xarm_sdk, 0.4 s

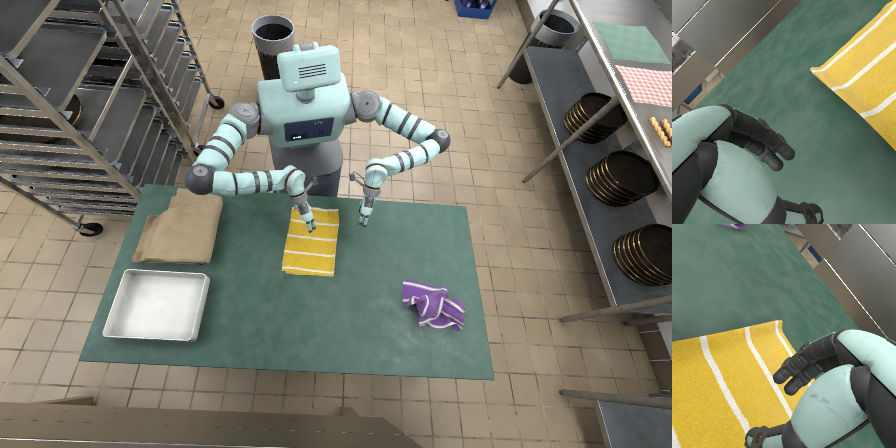R 448 -62 101, -1 10 -99, 99 11 0, 40, tips 13 13 104, 18 66 105, 3 66 106. L 465 137 101, -3 -10 -99, -96 27 0, 41, tips 13 -13 104, 18 -65 105, 3 -66 105. Base. Camera 942 -148 1147, -40 16 -90, 23 97 7
right.set_servo_cartesian([447.5, -62.4, 100.9, 179.9, -5.9, 96.1])
right.set_gripper_position(426)
right.move_thumb(12.7, 12.7, 104.5)
right.move_index(17.9, 65.7, 105.2)
right.move_middle(3.3, 65.9, 105.5)
left.set_servo_cartesian([464.7, 137.0, 101.0, 180.0, -5.8, -105.9])
left.set_gripper_position(428)
left.move_thumb(12.7, -12.5, 104.5)
left.move_index(17.8, -65.4, 105.2)
left.move_middle(3.0, -65.9, 105.0)
base.move(0.0, 0.0, 0.0)

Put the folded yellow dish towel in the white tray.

right.set_servo_cartesian([444.9, -62.3, 102.7, 179.9, -5.9, 96.1])
right.set_gripper_position(425)
right.move_thumb(12.6, 12.7, 104.4)
right.move_index(18.4, 66.2, 105.7)
right.move_middle(3.2, 65.5, 105.7)
left.set_servo_cartesian([461.5, 137.3, 102.3, 180.1, -5.7, -105.9])
left.move_thumb(12.7, -12.0, 104.4)
left.move_index(17.9, -65.5, 105.2)
left.move_middle(3.0, -66.1, 105.0)
base.move(-23.7, 21.2, -9.9)
